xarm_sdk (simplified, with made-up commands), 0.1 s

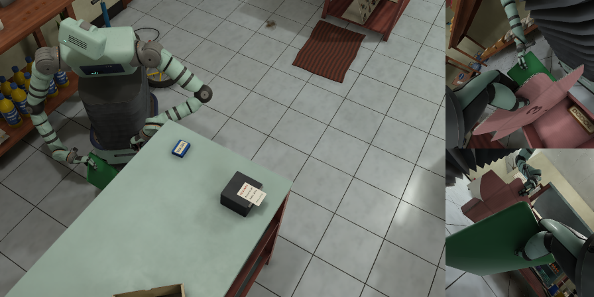R 383 -144 283, 37 59 -72, 25 68 69, 0, tips 5 35 103, 17 42 104, 1 47 106. L 386 109 435, -1 0 -100, -11 99 0, 0, tips 14 -32 105, 19 -43 106, 4 -44 104. Base. Camera 1714 363 2180, -59 8 -80, 12 99 2
right.set_servo_cartesian([383.3, -144.2, 283.3, 136.1, 5.9, 154.2])
right.set_gripper_position(0)
right.move_thumb(4.7, 35.1, 102.6)
right.move_index(16.7, 41.5, 103.8)
right.move_middle(0.7, 46.8, 105.7)
left.set_servo_cartesian([386.0, 108.8, 435.1, -179.9, -0.6, -173.6])
left.set_gripper_position(0)
left.move_thumb(13.6, -32.4, 104.5)
left.move_index(19.2, -42.7, 105.5)
left.move_middle(4.2, -43.6, 103.5)
base.move(0.0, 0.0, 0.0)

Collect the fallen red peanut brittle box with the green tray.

right.set_servo_cartesian([383.7, -145.1, 301.2, 133.1, 4.8, 153.9])
right.move_thumb(16.8, 64.2, 86.9)
right.move_index(16.4, 25.5, 94.9)
right.move_middle(4.0, 33.4, 98.6)
left.set_servo_cartesian([386.0, 109.0, 435.0, -180.0, -0.7, -173.6])
left.move_thumb(16.3, -49.9, 97.1)
left.move_index(16.8, -31.8, 100.7)
left.move_middle(3.7, -39.4, 101.3)
base.move(0.0, -0.1, 0.0)
